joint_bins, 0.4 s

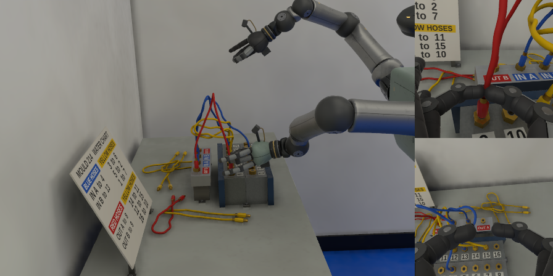R joints 151 50 -118 101 -66 -1 -131, 662 -307 446, 82 0 -58, 1 -100 1, 17, tips 0 -18 129, 23 102 130, 0 16 130, -23 101 131. L joints 101 15 -115 105 -32 -70 -124, 691 -35 160, 97 -15 -21, -16 -99 1, 0, tips 0 10 130, 23 -78 145, 0 -6 131, -23 -77 145. Torso joints 621. Base. Camera 674 1546 726, 5 -95 -30, -100 -4 -5

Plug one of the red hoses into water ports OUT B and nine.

127 127 128 127 129 128 128 34 128 128 128 128 128 128 128 128 128 128 128 128 129 123 117 125 138 128 130 0 128 128 128 128 128 128 128 128 128 128 128 128 128 128 128 128
